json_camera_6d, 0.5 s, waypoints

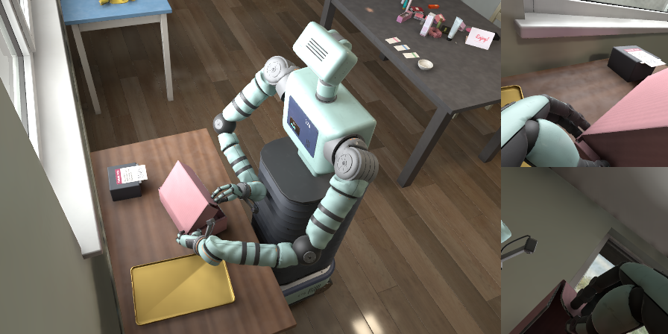R -121 117 1412, -83 45 -34, -1 -61 -79, 11, tips 12 28 106, 19 50 106, 3 53 106. L -204 227 1399, 2 -18 98, 98 -17 -5, 39, tips 14 -17 104, 17 -70 105, 3 -67 105. Base. Camera 1302, 8 -65 -75
{"right": {"position": [-0.121, 0.117, 1.412], "rotation": [0.558, 0.655, -0.509, -0.007, -0.610, -0.792], "gripper": 0.011, "thumb": [0.012, 0.028, 0.106], "index": [0.019, 0.050, 0.106], "middle": [0.003, 0.053, 0.106]}, "left": {"position": [-0.204, 0.227, 1.399], "rotation": [-0.175, -0.970, -0.170, 0.984, -0.169, -0.053], "gripper": 0.039, "thumb": [0.014, -0.017, 0.104], "index": [0.017, -0.070, 0.105], "middle": [0.003, -0.067, 0.105]}, "base": [0.000, 0.000, 0.000]}

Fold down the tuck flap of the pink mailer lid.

{"right": {"position": [-0.133, 0.129, 1.412], "rotation": [0.562, 0.653, -0.508, -0.104, -0.553, -0.826], "gripper": 0.029, "thumb": [0.013, 0.020, 0.104], "index": [0.017, 0.063, 0.104], "middle": [0.003, 0.063, 0.105]}, "left": {"position": [-0.204, 0.228, 1.401], "rotation": [-0.177, -0.969, -0.170, 0.984, -0.170, -0.055], "gripper": 0.037, "thumb": [0.013, -0.018, 0.104], "index": [0.017, -0.068, 0.105], "middle": [0.003, -0.066, 0.105]}, "base": [0.000, 0.000, 0.000]}
